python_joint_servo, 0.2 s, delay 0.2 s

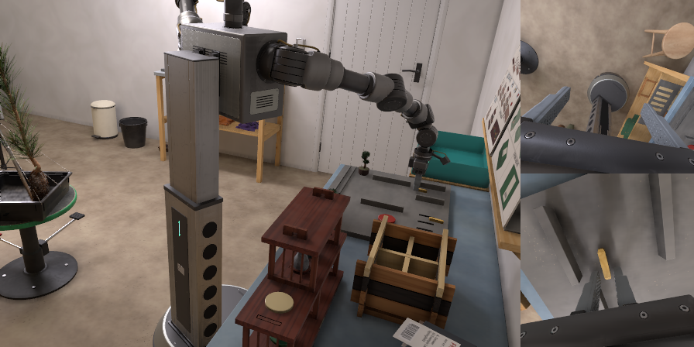R joints 78 23 -131 33 -52 29 2, 635 -438 36, -1 0 -100, -93 -38 1, 22. L joints 149 55 -123 136 -80 34 -166, 360 360 424, 0 0 -100, 50 -87 0, 110. Torso joints 881. Base. Camera -843 -1176 732, 61 69 -40, 76 -65 4
right.servo_j([1.362, 0.408, -2.279, 0.578, -0.913, 0.500, 0.029])
right.gripper.move(0.022)
left.servo_j([2.598, 0.957, -2.153, 2.365, -1.397, 0.594, -2.898])
left.gripper.move(0.110)
torso.move(0.881)
base.move(0.000, 0.000, 0.000)

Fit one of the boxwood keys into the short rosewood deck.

right.servo_j([1.351, 0.399, -2.286, 0.558, -0.904, 0.510, 0.029])
left.servo_j([2.597, 0.957, -2.153, 2.364, -1.397, 0.593, -2.900])
